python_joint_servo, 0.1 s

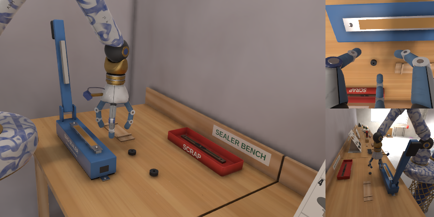R joints 31 31 33 118 -27 40 -38, 455 -25 102, -2 -1 -100, 52 85 -2, 84, tips 0 -56 147, 40 23 147, -42 24 147. Torso joints 575. Base. Camera 57 -813 490, 57 75 -33, 81 -57 9
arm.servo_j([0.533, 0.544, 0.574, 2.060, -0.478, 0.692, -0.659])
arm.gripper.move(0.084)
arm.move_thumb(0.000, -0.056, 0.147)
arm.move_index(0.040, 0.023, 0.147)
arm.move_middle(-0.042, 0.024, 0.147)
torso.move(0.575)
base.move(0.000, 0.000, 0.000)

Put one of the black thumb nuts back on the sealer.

arm.servo_j([0.597, 0.600, 0.643, 2.003, -0.555, 0.728, -0.863])
arm.gripper.move(0.065)
arm.move_thumb(0.000, -0.047, 0.147)
arm.move_index(0.029, 0.017, 0.147)
arm.move_middle(-0.032, 0.018, 0.147)
